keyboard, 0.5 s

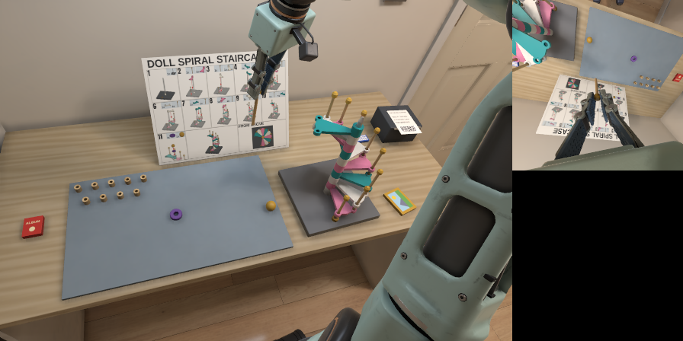R 49 422 574, -15 98 15, -71 0 -71, 13. Base. Camera 770, 8 77 63, 99 -10 0

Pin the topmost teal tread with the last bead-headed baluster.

> d123 r46 w16 x5
